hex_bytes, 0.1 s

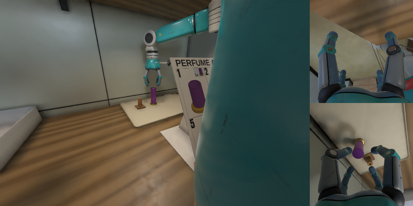R -12 123 584, 0 100 1, -69 1 -72, 61, tips 0 -37 123, 38 0 123, 0 37 123, -37 0 123. L -276 95 -52, 0 100 0, 51 0 86, 126, tips 0 73 123, 73 0 123, 0 -73 123, -73 0 123. Base. Head -60 23. Camera 260, 0 39 92, 100 0 0

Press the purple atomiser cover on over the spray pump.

85A8CD7CF800800800837800800800800800800800800800800800800800800800800800800000800800800800800800800800800800800800800800800800800
